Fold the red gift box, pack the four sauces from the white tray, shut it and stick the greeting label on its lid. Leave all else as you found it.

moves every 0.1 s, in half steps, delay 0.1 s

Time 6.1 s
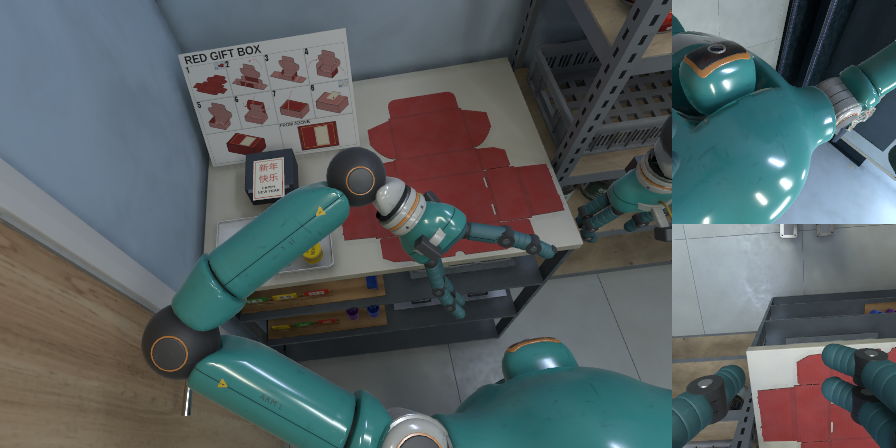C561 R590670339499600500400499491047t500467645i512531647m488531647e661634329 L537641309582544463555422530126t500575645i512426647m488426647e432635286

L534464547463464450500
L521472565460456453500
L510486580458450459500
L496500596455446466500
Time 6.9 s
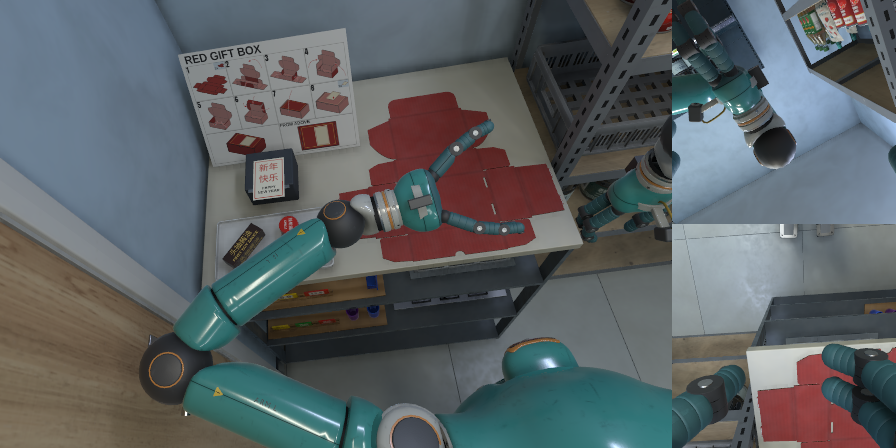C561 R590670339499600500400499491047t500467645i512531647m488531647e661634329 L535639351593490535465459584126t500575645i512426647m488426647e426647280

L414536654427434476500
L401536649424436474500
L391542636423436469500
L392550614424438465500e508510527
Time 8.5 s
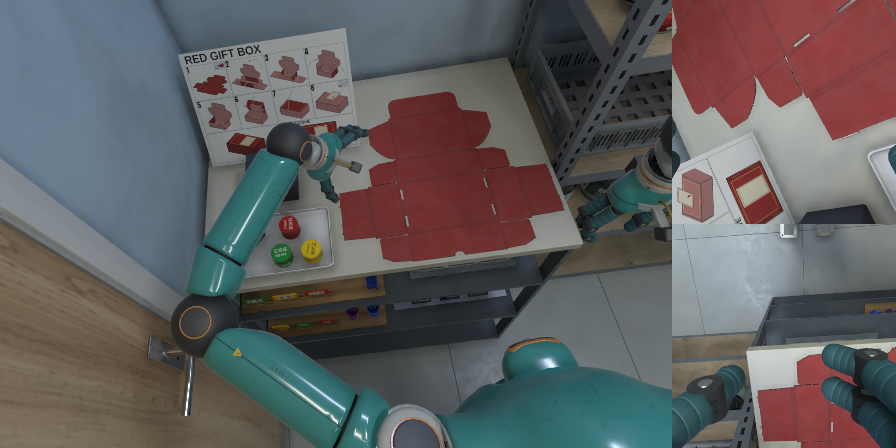C561 R590670339499600500400499491047t500467645i512531647m488531647e661634329 L480687386532588536463546419126t500575645i512426647m488426647e434649297

L503504460460488486500
L507502463466490488500
L506498466472492489500
L503496472475494492500
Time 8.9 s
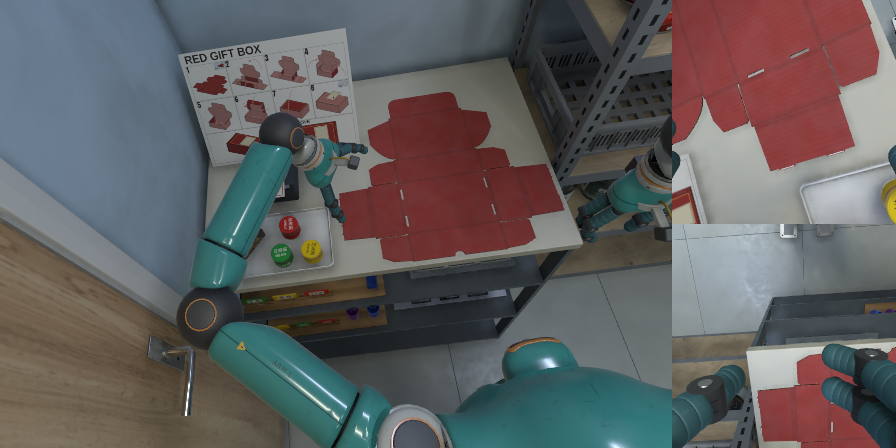C561 R590670339499600500400499491047t500467645i512531647m488531647e661634329 L481687376539591513475524406126t500575645i512426647m488426647e435649299

L503496478479496493500
L504496484485498494500
L503496488490498498500
L501498494494500499500
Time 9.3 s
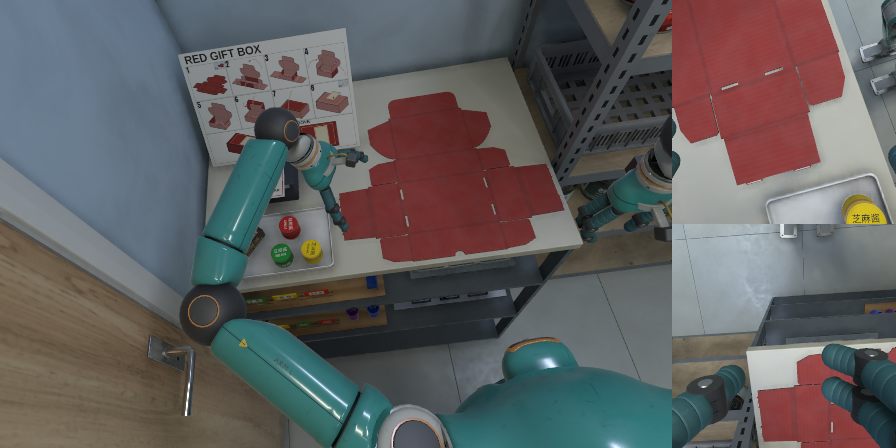C561 R590670339499600500400499491047t500467645i512531647m488531647e661634329 L482687373542591505478515404126t500575645i512426647m488426647e436649300

hold
hold
hold
R486514517500486500500e486494505 L506530528502480490500t500495500i500505500m500505500
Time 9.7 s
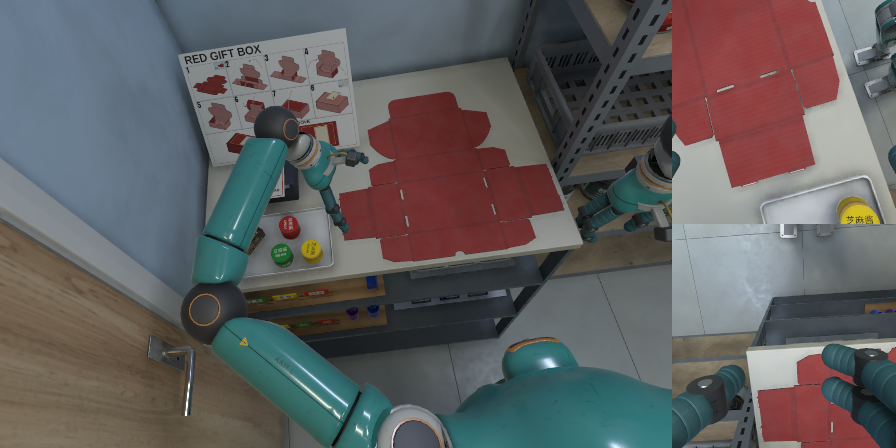C561 R590670339499600500400499491047t500467645i512531647m488531647e661634329 L482687372542591504478514404126t500575645i512426647m488426647e436649300

R471530536500470500500e476500515 L510556552502464482500
R455544557498456500500e459522533 L505544538501474486500t500495500i500505500m500505500
R444554571500446500500e447538543 L501512515t500496500i500504500m500504500
R443560573500442500500e441542541 L500498502t500496500i500504500m500504500
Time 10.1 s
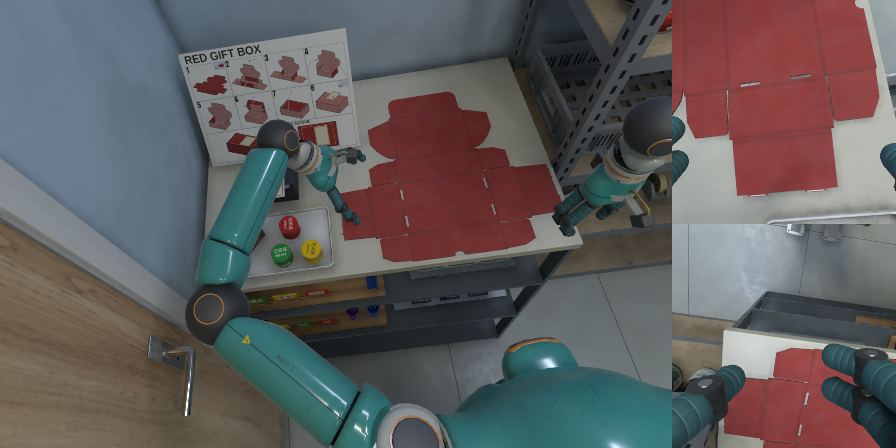C561 R581679351500600499408499461047t500467645i512531647m488531647e652638336 L483695380549586513496517401119t500569646i512433647m488433647e436653301

R444558571502442500500 Li500504500m500504500
R442560572501442502500 Lt500497500i500504500m500504500
R439560576501440502500 Li500504500m500504500
R441560576502440500500 Lt500497500i500504500m500504500
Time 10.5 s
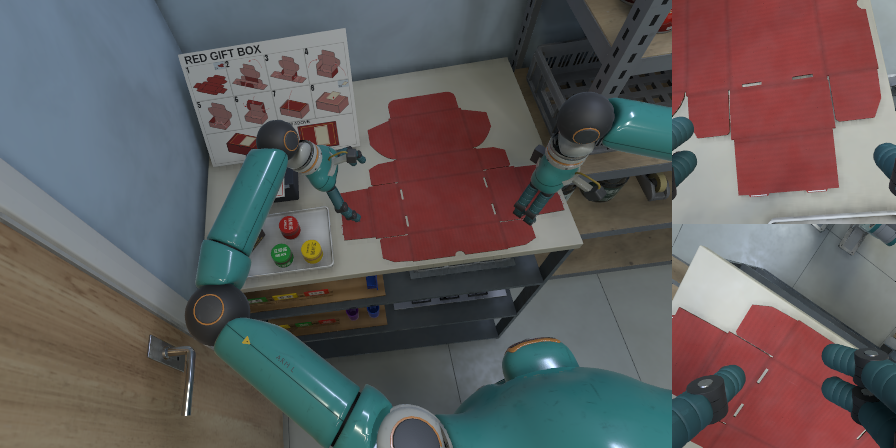C561 R568692367499600499434499425047t500467645i512531647m488531647e638648343 L483694380549586513496517402110t500565646i512438647m488438647e436653301

R441560574502440500500 Lt500497500i500504500m500504500
R439558574501442502500 Lt500497500i500504500m500504500
R442558572501444502500 Lt500497500i500504500m500504500
R453550561502452500500 Lt500497500i500504500m500504500
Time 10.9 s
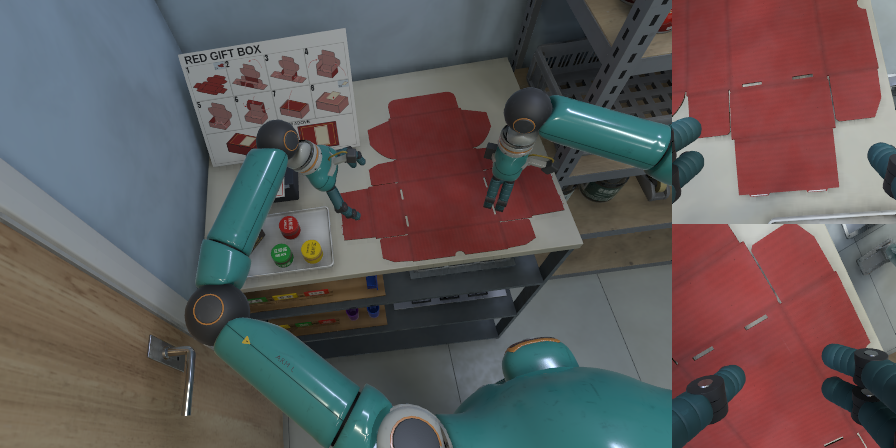C561 R556705383500600499473499404047t500467645i512531647m488531647e620656346 L483694380549586513496517402101t500561646i512442647m488442647e436653301

R465536545502464500500 Lt500497500i500504500m500504500
R480518524502480500500 Lt500497500i500504500m500504500
Lt500497500i500504500m500504500
Lt500496500i500504500m500504500
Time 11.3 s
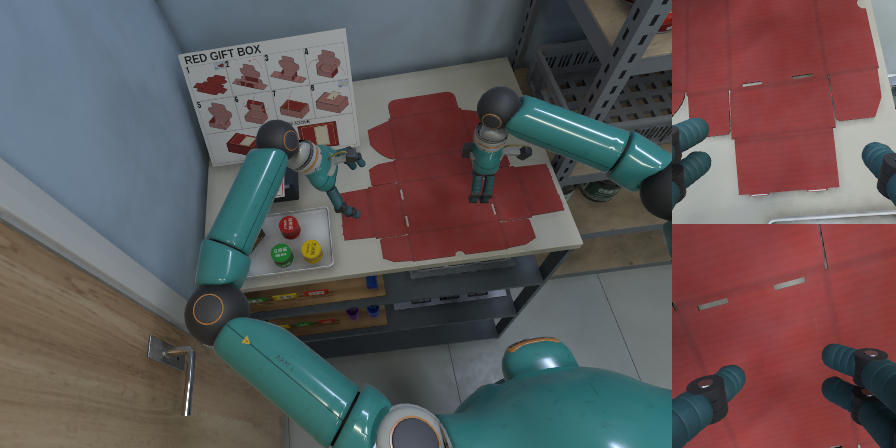C561 R551710389500600499490499400047t500467645i512531647m488531647e611658346 L483694380549586513496517402093t500557646i512447647m488447647e436653301

Li500504500m500504500
Lt500496500i500504500m500504500
Lt500496500i500505500m500505500
Lt500496500i500505500m500505500
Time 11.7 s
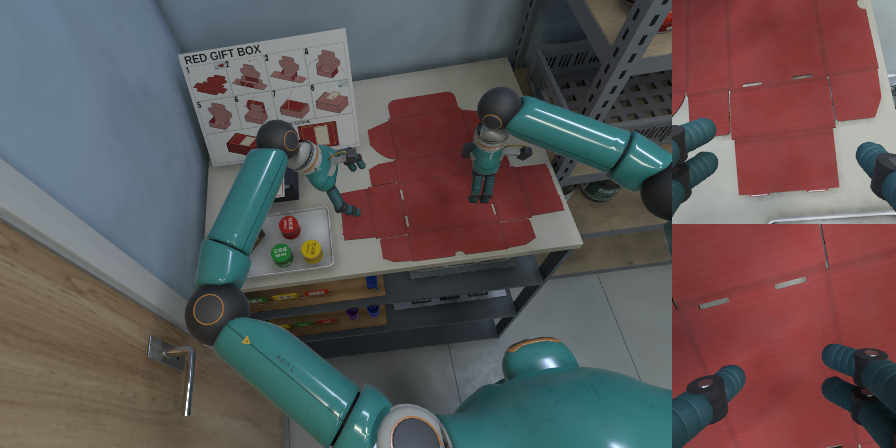C561 R551710389500600500490500400047t500467645i512531647m488531647e612658346 L483694380549586513496517402083t500552646i512452647m488452647e436653301

Lt500496500i500505500m500505500
Lt500496500i500505500m500505500
Lt500496500i500505500m500505500
Lt500496500i500505500m500505500
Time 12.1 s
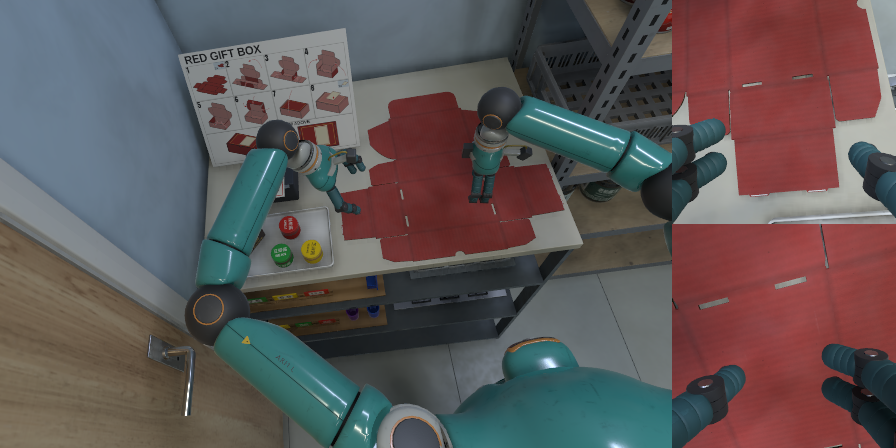C561 R551710389500600500490500400047t500467645i512531647m488531647e612658346 L483694380549586513496517402072t500548646i512458647m488458647e436653301

Lt500496500i500505500m500505500
Lt500496500i500505500m500505500
Lt500497500i500505500m500505500
Lt500496500i500505500m500505500
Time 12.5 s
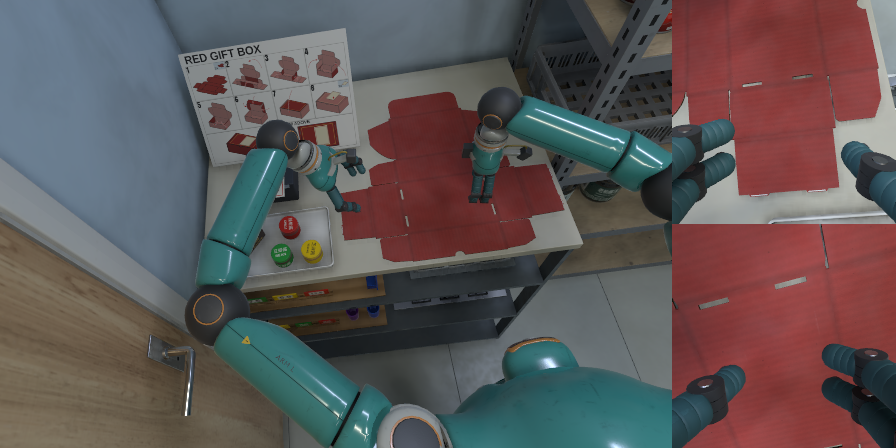C561 R551710389500600500490500400047t500467645i512531647m488531647e612658346 L483694380549586513496517402064t500544646i512463647m488463647e436653301

Lt500496500i500505500m500505500
Lt500495500i500505500m500505500
Lt500495500i500505500m500505500
Lt500495500i500505500m500505500
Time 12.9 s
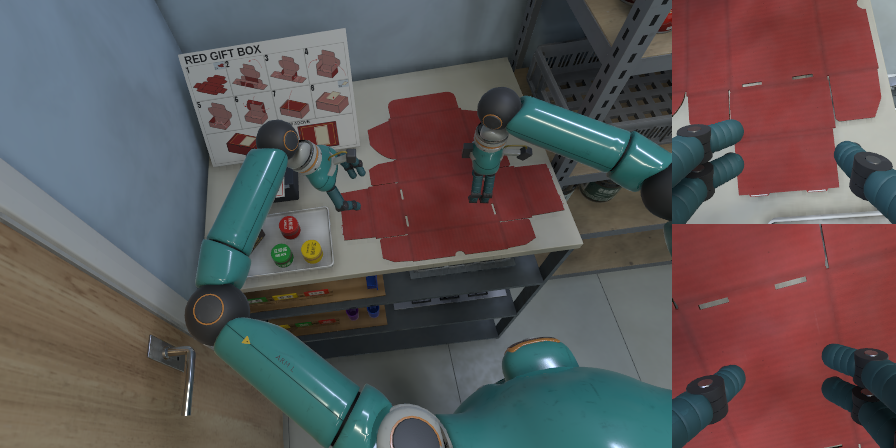C561 R551710389500600500490500400047t500467645i512531647m488531647e612658346 L483694380549586513496517402052t500538646i512469647m488469647e436653301

Lt500495500i500505500m500505500
Lt500494500i500506500m500506500
Lt500495500i500506500m500506500
Lt500494500i500506500m500506500
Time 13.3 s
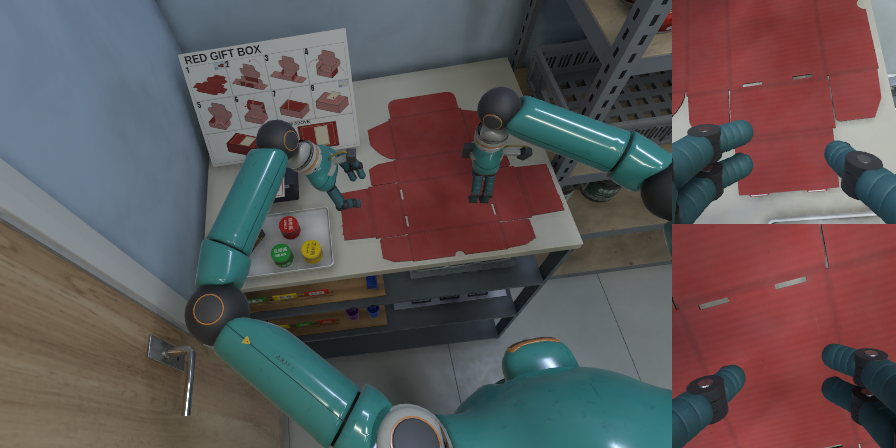C561 R551710389500600500490500400047t500467645i512531647m488531647e612658346 L483694380549586513496517402040t500532646i512475647m488475647e436653301

Lt500494500i500506500m500506500
Lt500494500i500506500m500506500
Lt500494500i500506500m500506500
Lt500494500i500506500m500506500
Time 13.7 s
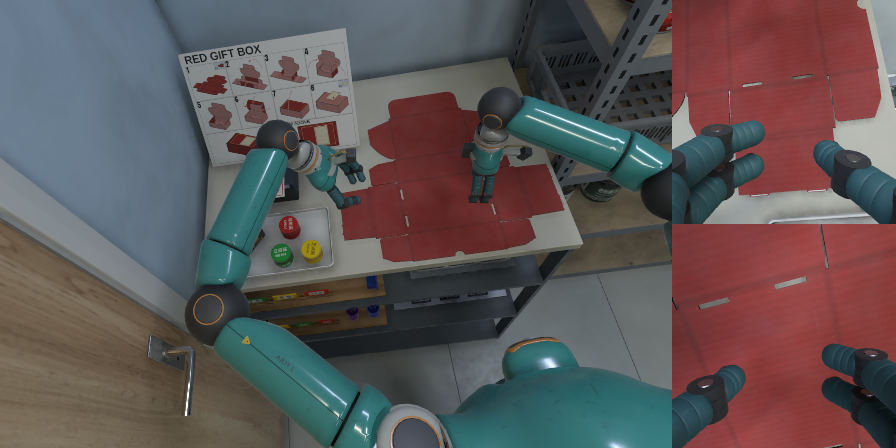C561 R551710389500600500490500400047t500467645i512531647m488531647e612658346 L483694380549586513496517402027t500526646i512482647m488482647e436653301

Lt500494500i500506500m500506500
Lt500494500i500506500m500506500
Lt500494500i500506500m500506500
Lt500494500i500506500m500506500
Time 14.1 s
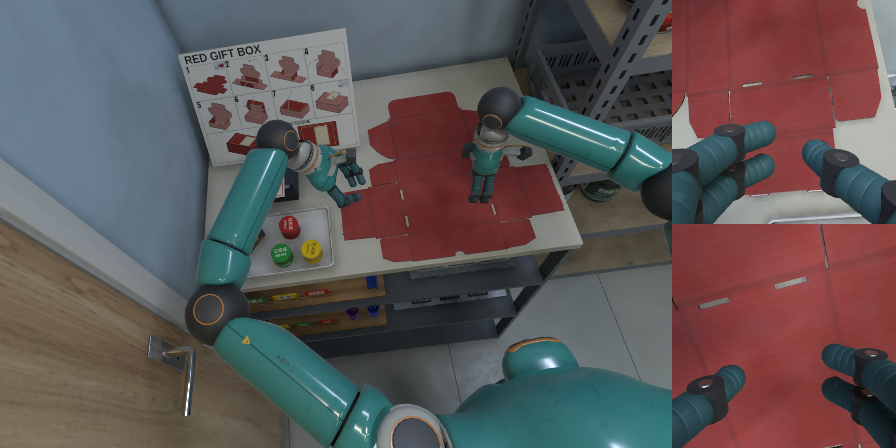C561 R551710389500600500490500400047t500467645i512531647m488531647e612658346 L483694380549586513496517402013t500518646i512488647m488488647e436653301

Lt500494500i500506500m500506500
Lt500494500i500506500m500506500
R501506502 L500502502500498500500t500494499
R503518503 L501506506500494498500t500494499
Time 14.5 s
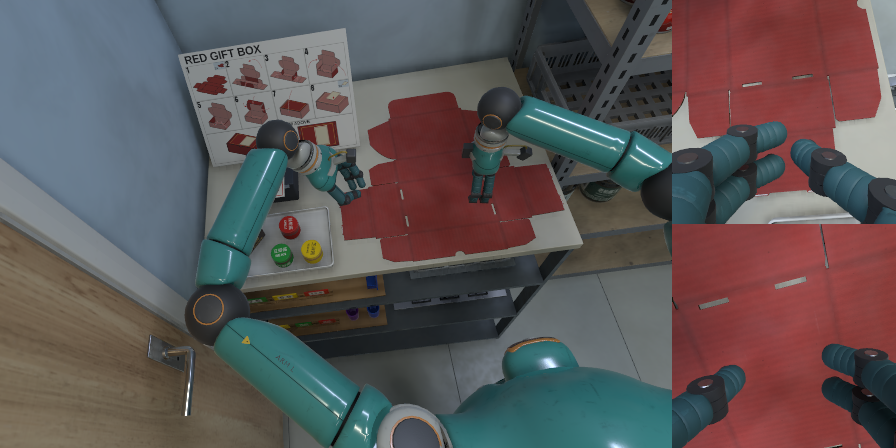C561 R551711389500600500490500400047t500467645i512531647m488531647e612659346 L483695380549586514497517402000t500510646i512495647m488495647e436653301

R506536501e510512502 L503512513499492494500t500494499
R510550502500498500500 L504516519500490492500t500496498i500504498m500504498
R512556503 L503520521500488492500t500490495i500509495m500509495
R510554502 L503518521500488490500t500483490i500515492m500515492
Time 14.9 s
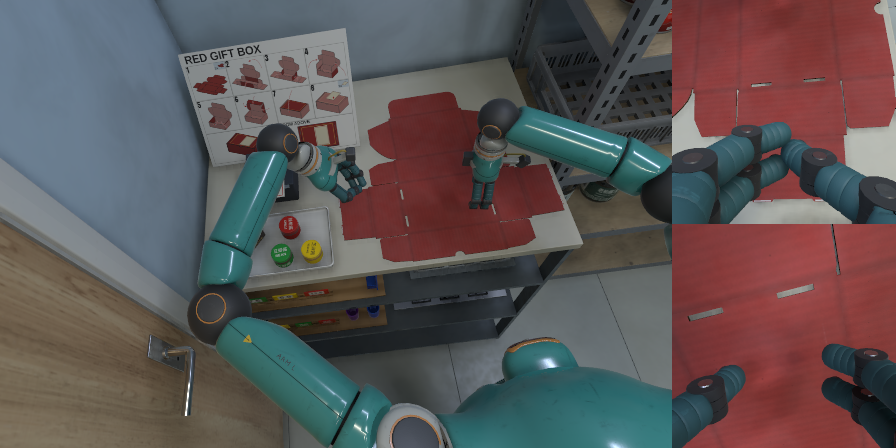C561 R553722390500600500491500400047t500467645i512531647m488531647e614663347 L484698384553583517506517402000t500505644i512498646m488498646e436656302

R506548501 L503520521502490490500t500486493i500512494m500512494
R502538500 L501522523502492492500t500493497i500506497m500506497
R502526500 L501522521503494495500t500500501i500501500m500501500
R500520500 L502524519503494495500t500502500i500499500m500499500
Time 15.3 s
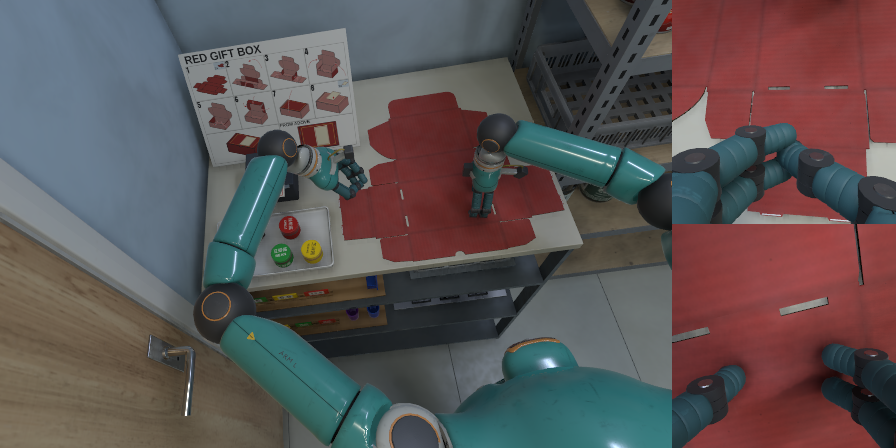C561 R554728390500600500491500400047t500467645i512532647m488532647e615667347 L485702389556580521512518402000t500505644i512499646m488499646e436659303

R501524494500500500500 L501524521503496495500t500501500i500499500m500499500
R504524482 L501524523503498495500
R506524466 L501526523505498495500
R509522447i500504501m500504501 L500524518507500498500
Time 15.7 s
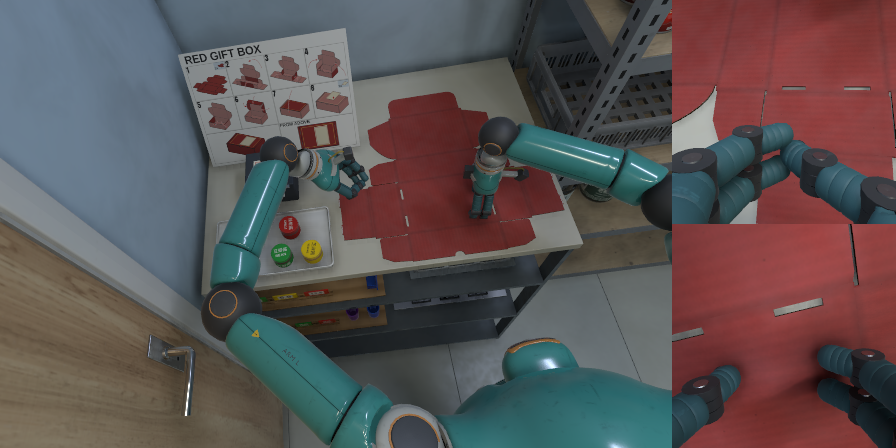C561 R554728387499600502491501400047t500463645i512528645m488528646e618668347 L485708393559577525515520403000t500506644i512497646m488497646e438664305

R512522435t500505500i500506501m500506501e537506499 L500520516505500497500t500499500i500501500m500501500
R512522433t500506500i500507502 L500520518505500497500
R512522433t500507500m500507502 L499522520507502498500
R510522432i500508502m500507502 L499526520507502498500
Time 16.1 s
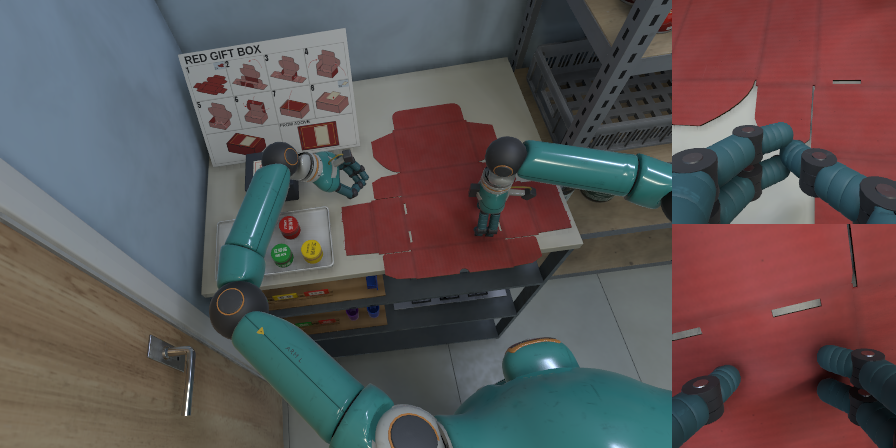C561 R555728373499600502491502400047t500464646i512528645m488529646e625667346 L485714397561574528514524404000t500506644i512497646m488497646e439668307

R510522432t500507500m500508502 L499522520507500498500
R512522433t500507500i500509503m500508502 L500522518505500497500
R511522437m500508502 L500520516505502497500
R511522447t500507500i500509503m500508502 L501516515505502497500
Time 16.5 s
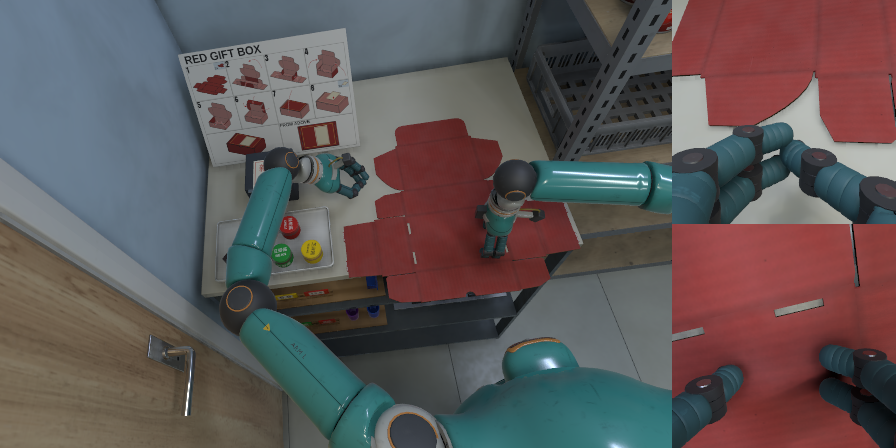C561 R556728362499600502491501400046t500467646i512530646m488530646e630668346 L485719401562572530514527405000t500506644i512497646m488497646e442672309

R507522461m500508502 L500512510
R506522475t500505499i500509502
Ri500509502m500508501 L500500502
Ri500509502
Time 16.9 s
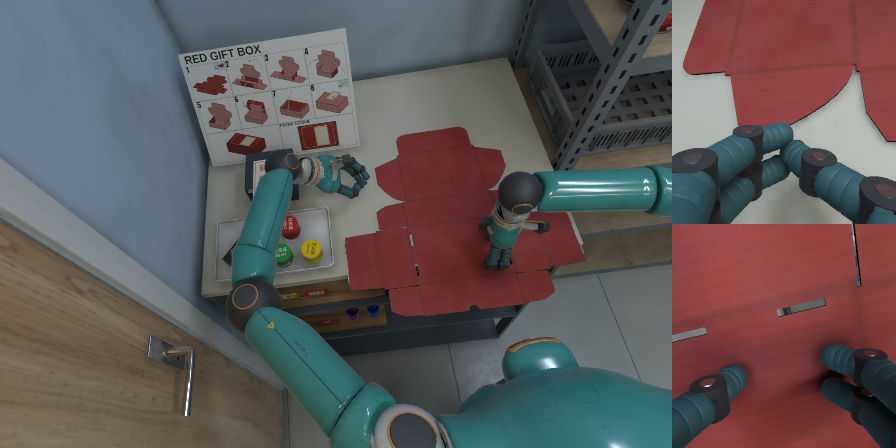C561 R557728357499600501491501400046t500469645i512531646m488532647e631668346 L485720402563571530514528405000t500506644i512497646m488497646e443674310

hold
Rt500503500i500510502
hold
L500498502
hold
Rt500502500m500504502
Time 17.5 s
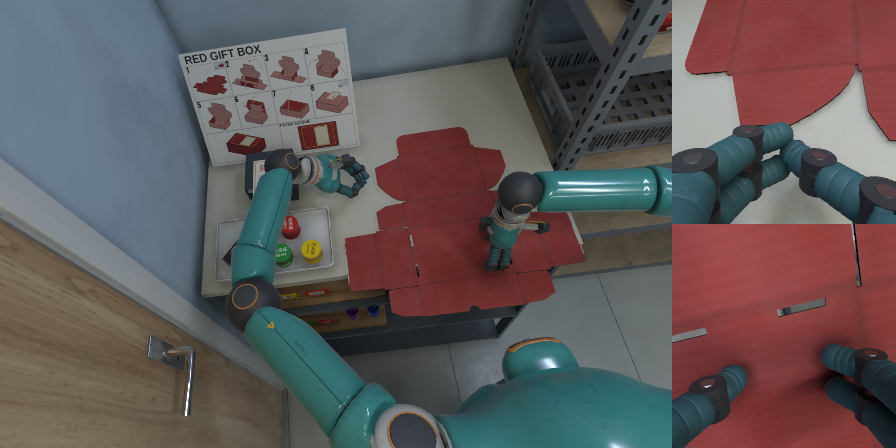C561 R557728357499600501491501400047t500468645i512531647m488533647e631668346 L485720402563571530514528405000t500506644i512497646m488497646e443673310

Ri500511502
hold
R504524493t500502500m500504501
R504524493504500499500m500504501 L501504502500500498500
R504524491515500499500t500501500m500503501 L503510503501500496500
R505524489524500502500 L507516506503502495500
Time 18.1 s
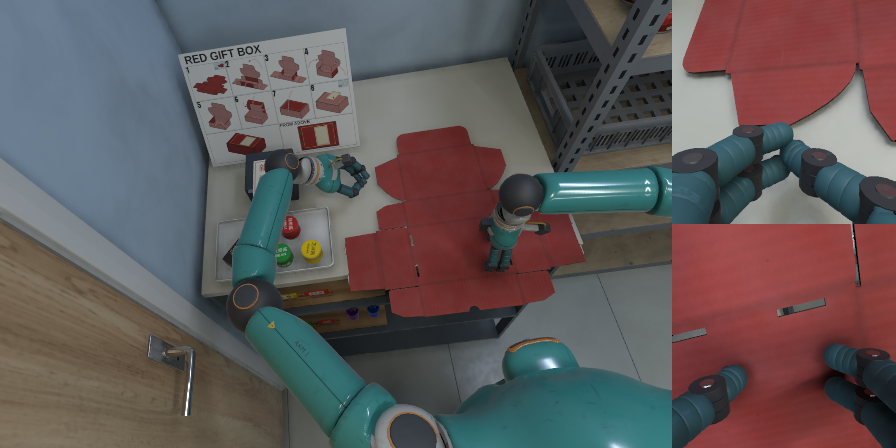C561 R557728357498600509491509401048t500468645i512532647m488533647e632668346 L485721402564570531514529405000t500506644i512497646m488497646e443675310

R505526489530500503500e510498500 L508520508504502493500
R504526491534500502500 L508520510501502494500e508512508
R504528493534500502500m500502501 L506516508501502494500e510508509
R505528497528500503500t500500501 L514508510502504490500e511512507
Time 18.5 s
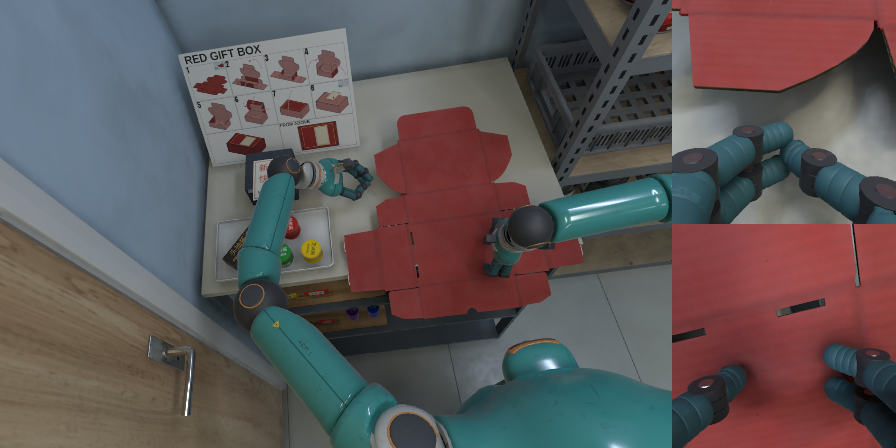C561 R557728356496595532491532406048t500468645i512532647m488533647e633665346 L487724404568567531514530406000t500506644i512497646m488497646e445678312

R504528499522500501500 L529508509504506484500e514522510
R503528503512502501500m500501501 L545510511505508481500
Ri500510502 L556502514508508475500
L563506513505508479500
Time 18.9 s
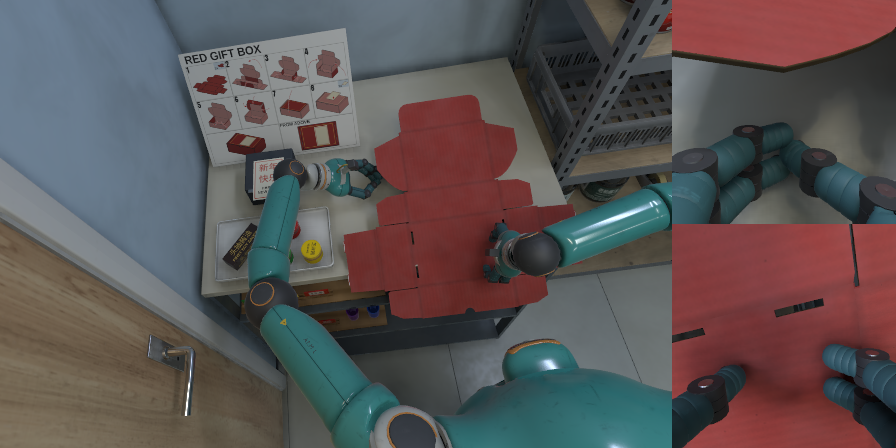C561 R557728355495590543490542410048t500467646i512532647m488532647e633666346 L497725405579555529513531406000t500506644i512497646m488497646e449684314

Rm500502500 L563506513504508484500
R504526509486502497500 L554502513502506490500
R504524511470500495500 L543502510501504494500
R503524513462500495500t500501500i500510502m500502501 L525500508
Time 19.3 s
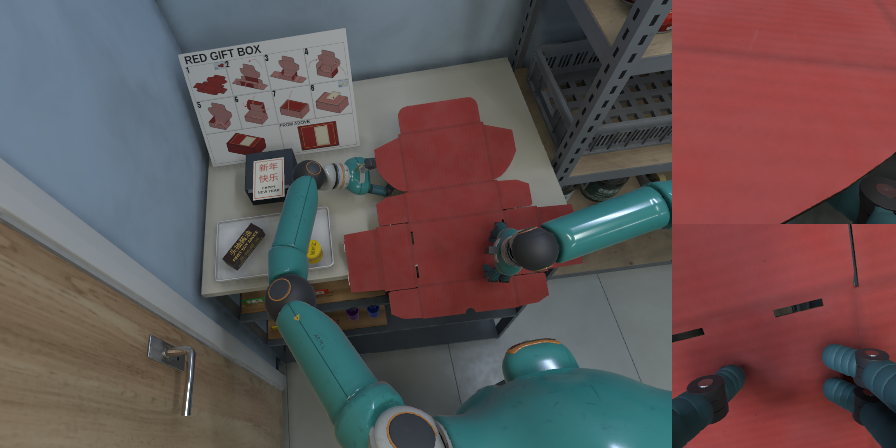C561 R557728355496594533491533406048t500467646i512531646m488532646e633665346 L509725407584547526511532406000t500506644i512497646m488497646e455688318

R504524511460500495500
R502524507460500495500m500501501
R503524505460500497500t500499500i500510501
R501520502463516510500t500499501
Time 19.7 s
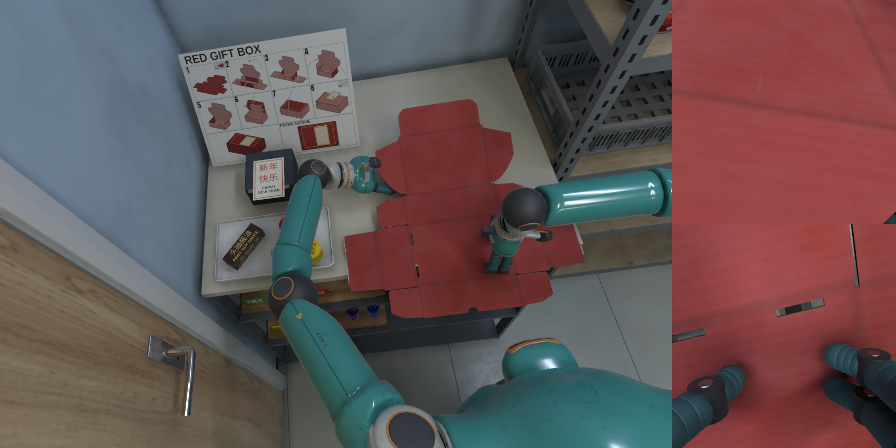C561 R557728357499600506491506401049t500468645i512534647m488533647e632666346 L510726407585546526511532406000t500506644i512497646m488497646e456689318

R498514501470536524500t500498501m500502500
R496512499481546535500m500501499
R497514497493552537500t500498501i500498500
R495516497497554536500i500494499
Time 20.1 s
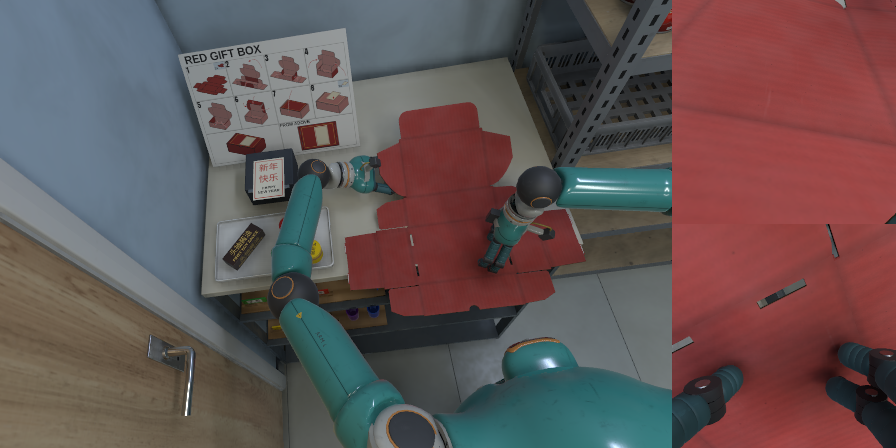C561 R555727358475597500462490408055t500465645i512541648m488534647e643672343 L510725407585546526511532406000t500506644i512497646m488497646e456688318

R493518496500556533500i500501499
R490518498504558526500t500498501i500496499m500501500
R488520497504562517500t500497501i500498500m500502500
R485520501507564514500t500497501i500497500
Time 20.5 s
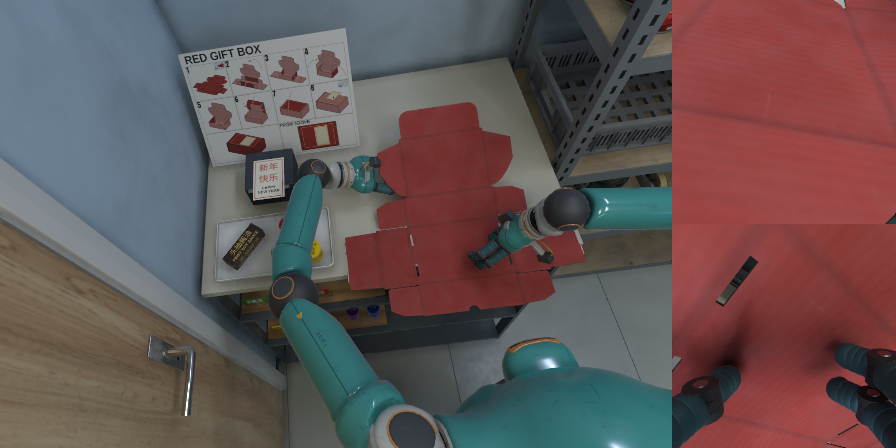C561 R553727359461589522429486431055t500464645i512537647m488535646e650676340 L510725407585546526511532406000t500506644i512497646m488497646e456688318

R485522501509564513500t500496501i500501500m500503500
R487522503512562511500t500496501i500501500
R486522505513562507500t500496501i500502500m500502500
R486524507516564504500t500496501
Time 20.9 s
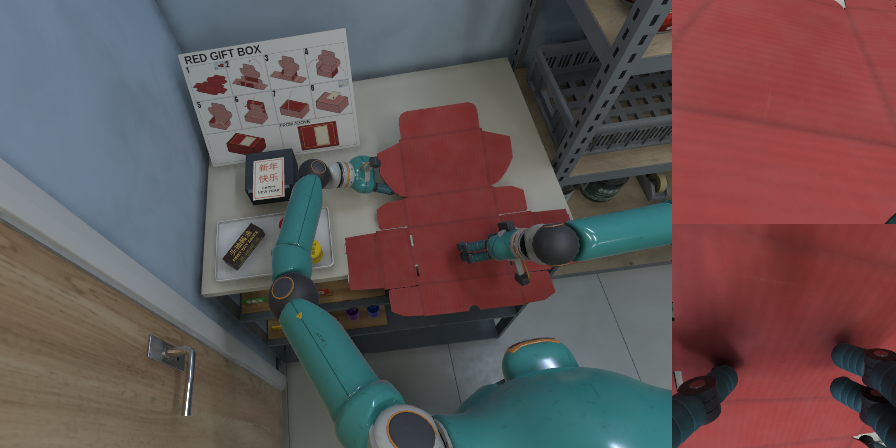C561 R550727361472582550406488468058t500462645i512537647m488537646e640682342 L510725407585546526511532406000t500506644i512497646m488497646e456688318

R488524507518560502500t500496501m500501500
R493522504510540502500t500496501
R498520500501518502500
hold
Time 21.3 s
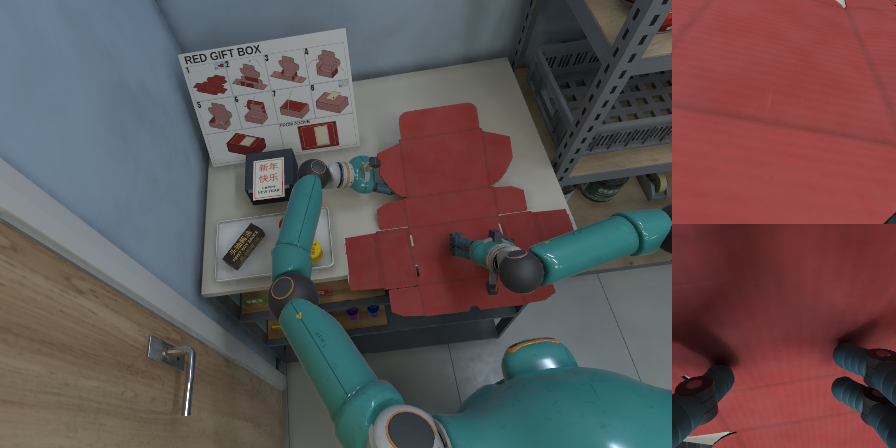C561 R548727363490575565401491495061t500460645i512538647m488538646e627686344 L510725407585546526511532406000t500506644i512497646m488497646e456688318

hold
L502490492505512503500
L502480482515524506500
L504472474525534506500
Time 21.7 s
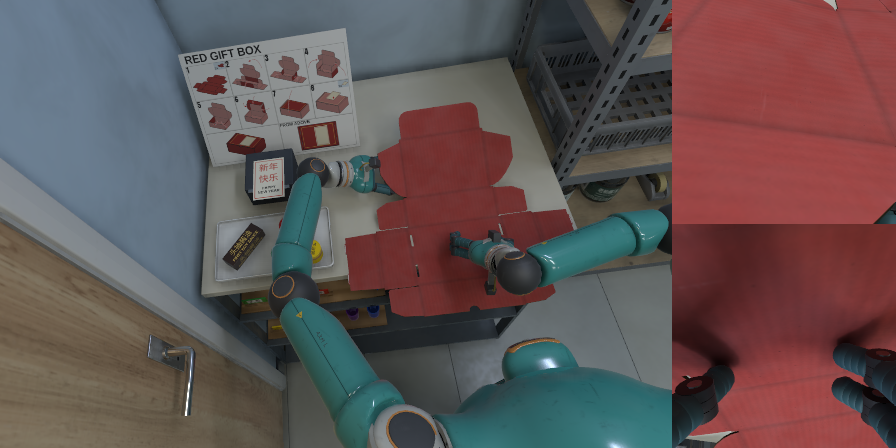C561 R548727363490575565400491495061t500460645i512538647m488538646e626686344 L510723405586547521503537407000t500506644i512497646m488497646e456687319

L506466468532542506500
Rt500498501 L507466469537544507500e504478509
L509468471540542505500
L507470471542542506500
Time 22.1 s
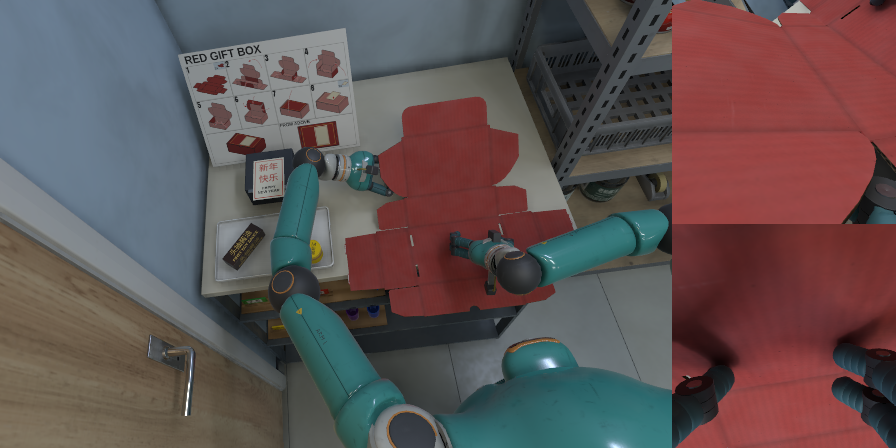C561 R548727363490575565400491495061t500460646i512538647m488538646e626686344 L511716398588546506474560425000t500506644i512497646m488497646e457684320

L506472468542540506500
L505472462536534505500
L507474454530528505500
L506480448527526507500
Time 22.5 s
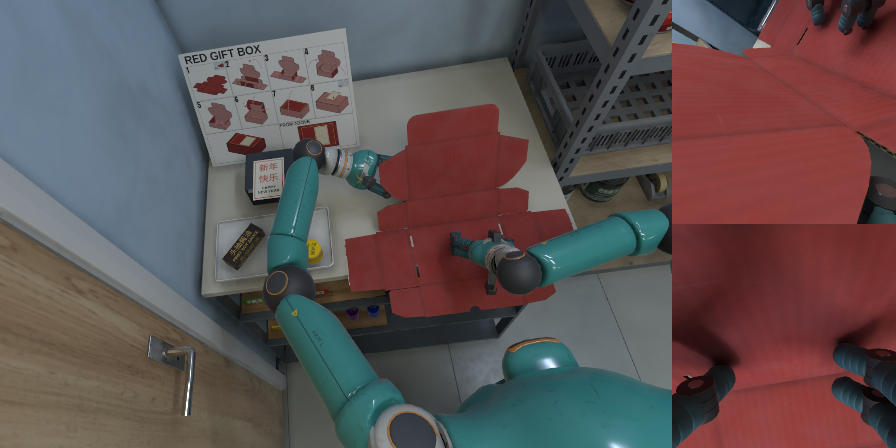C561 R548727363491575565400491496060t500461646i512538647m488538646e626686344 L513709388586550495453577457000t500506644i512497646m488497646e453682318

L507484446523522506500e462492470
L507494444516516504500e461494466
L505504444510510502500e460500462
L505512444512502503500i500502499
